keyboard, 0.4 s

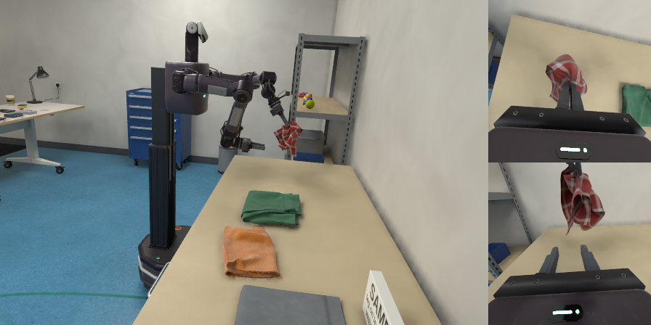R 135 472 1851, 99 12 1, 1 0 -100, 43. L 257 329 1824, 56 80 -21, -14 -16 -98, 3. Base. Camera 1417, 2 29 96, 100 -6 0

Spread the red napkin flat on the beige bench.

L> r1 x1
